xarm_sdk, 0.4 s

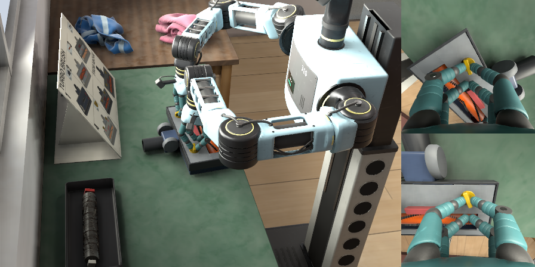R 390 -203 865, -1 0 -100, 12 -99 0, 6, tips 19 -11 130, 19 11 130, -19 8 129, -19 -6 129. L 384 -49 866, 0 0 -100, 91 -42 0, 4, tips 19 10 131, 19 -11 130, -19 -5 129, -19 7 129. Base. Camera 628 1159 1905, -16 -76 -63, -98 18 4
right.set_servo_cartesian([390.1, -203.3, 865.5, -179.9, 0.5, 6.9])
right.set_gripper_position(47)
right.move_thumb(18.7, -11.2, 130.0)
right.move_index(18.6, 11.3, 130.2)
right.move_middle(-18.6, 7.9, 128.8)
right.move_ring(-18.6, -5.7, 129.1)
left.set_servo_cartesian([384.1, -48.5, 865.6, 179.9, -0.2, 65.4])
left.set_gripper_position(32)
left.move_thumb(18.9, 9.8, 130.6)
left.move_index(18.6, -10.6, 130.4)
left.move_middle(-18.6, -5.2, 128.7)
left.move_ring(-18.6, 7.0, 128.7)
base.move(0.0, 0.0, 0.0)

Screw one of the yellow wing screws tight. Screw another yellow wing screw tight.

right.set_servo_cartesian([395.8, -187.4, 864.8, -180.4, 0.6, -46.0])
right.set_gripper_position(0)
right.move_thumb(18.6, -5.8, 128.5)
right.move_index(18.6, 1.8, 126.5)
right.move_middle(-18.6, 2.4, 126.3)
right.move_ring(-18.6, -0.2, 126.5)
left.set_servo_cartesian([373.3, -35.2, 864.9, 179.9, -0.2, 12.4])
left.set_gripper_position(0)
left.move_thumb(18.9, -1.9, 125.5)
left.move_index(18.6, 7.2, 121.9)
left.move_middle(-18.6, 7.6, 122.3)
left.move_ring(-18.6, -4.7, 123.1)
base.move(-0.1, 0.0, 0.0)
